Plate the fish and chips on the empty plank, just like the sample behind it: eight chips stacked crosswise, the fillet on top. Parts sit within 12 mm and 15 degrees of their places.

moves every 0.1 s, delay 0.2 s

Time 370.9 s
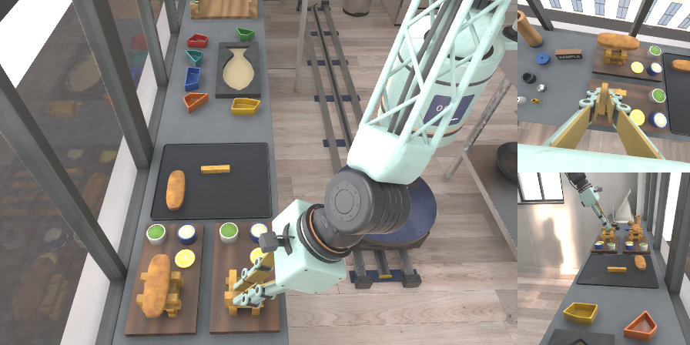C550 R490673322450587499498500600015e574509386

hold
hold
hold
hold
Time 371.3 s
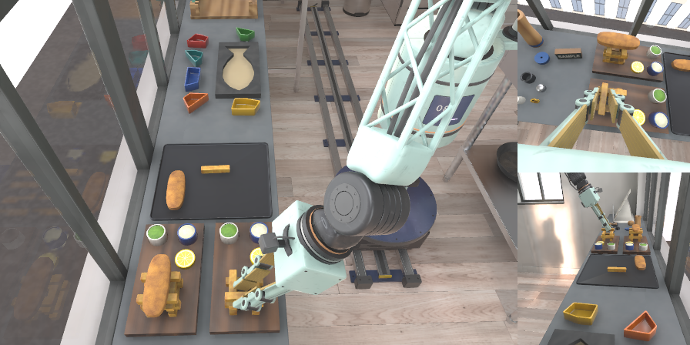C550 R491673322450587499498500600026e574509386

R502491500
R504482504
R503478520
R498483538
R492492549
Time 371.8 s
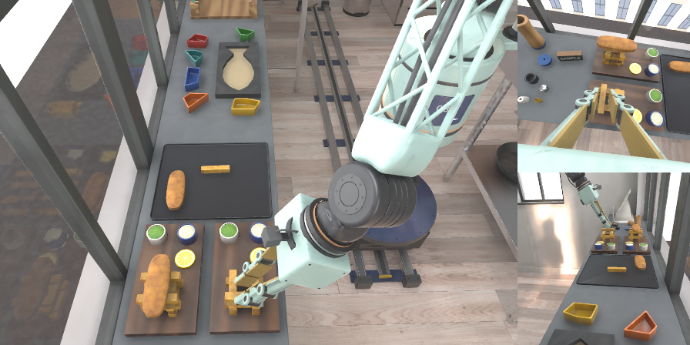C550 R492667325450586499498500600026e576504390

R489502554
R488508554501500499500
R487508554
R487507554501500500500
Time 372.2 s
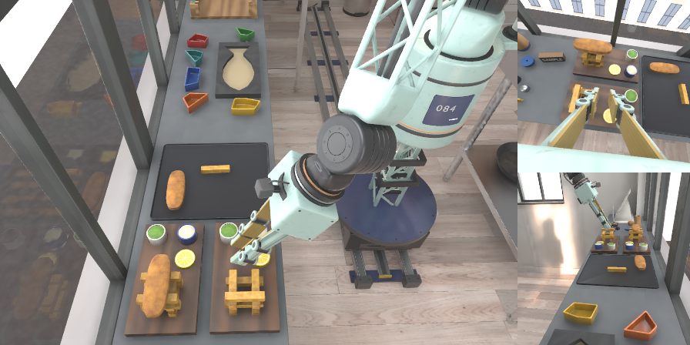C550 R488666347450586498497501600026e571495401

R487509554
R488509554502500500500
R488507553
R487508553501500500500
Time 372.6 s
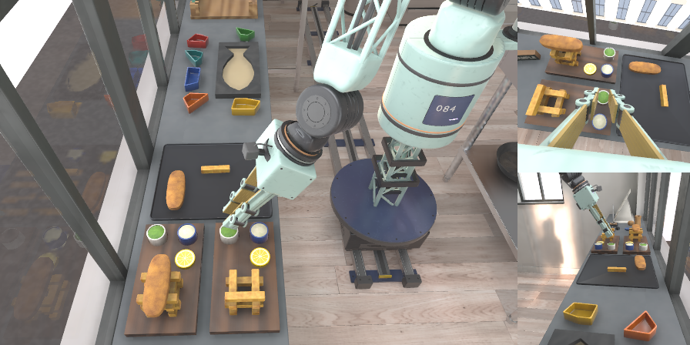C550 R482670371450586497496501600026e563492412

R487508554
R487509554
R488509553
R488510552501500500500
